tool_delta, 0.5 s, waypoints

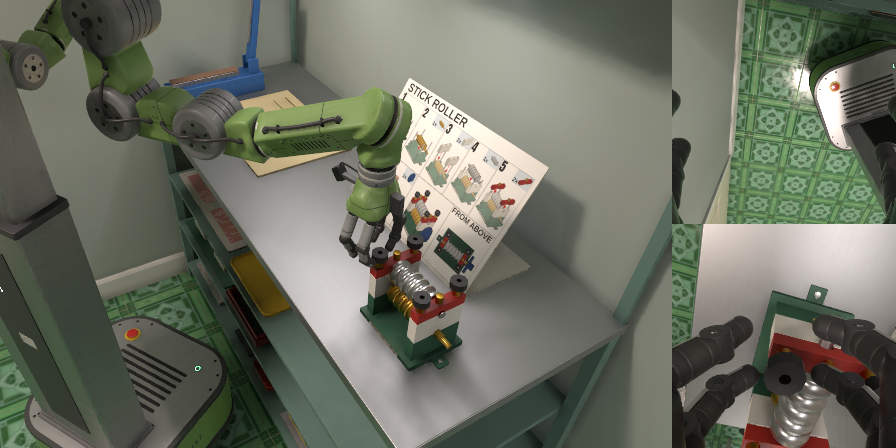R 73 649 727, 1 100 0, 66 -1 75, 37, tips 19 -27 146, 18 26 147, -18 26 146, -18 -26 146. L -585 648 1410, 0 100 0, 63 0 -78, 126, tips 18 74 147, 18 -74 147, -18 -74 147, -18 74 147. Base. Camera 809, 1 63 77, 100 -2 0

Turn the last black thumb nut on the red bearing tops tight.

R490484501500501369499t500500500i500500500m500500500r500500500 L500500500 B500500500
